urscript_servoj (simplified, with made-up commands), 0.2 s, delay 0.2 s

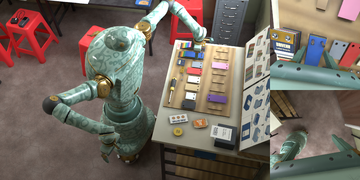R joints 35 126 -32 124 140 -84 36, 317 -474 228, 0 0 -100, 0 -100 0, 110. L joints 99 93 -108 112 107 -84 -118, 365 488 41, 0 0 -100, 30 -95 0, 62. Torso joints 259. Base. Camera 871 -901 1701, -36 45 -82, 85 51 -9
right: servoj([0.6190, 2.1928, -0.5655, 2.1609, 2.4457, -1.4575, 0.6265])
right: rq_move(0)
left: servoj([1.7220, 1.6175, -1.8858, 1.9490, 1.8635, -1.4745, -2.0602])
left: rq_move(112)
set_torso([0.259])
set_base([0.000, 0.000, 0.0000])

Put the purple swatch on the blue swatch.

right: servoj([0.6169, 2.1913, -0.5641, 2.1593, 2.4455, -1.4579, 0.6267])
left: servoj([1.7620, 1.6099, -1.7933, 1.9861, 1.9709, -1.6359, -1.9160])
left: rq_move(121)
set_base([0.000, 0.000, -0.0003])
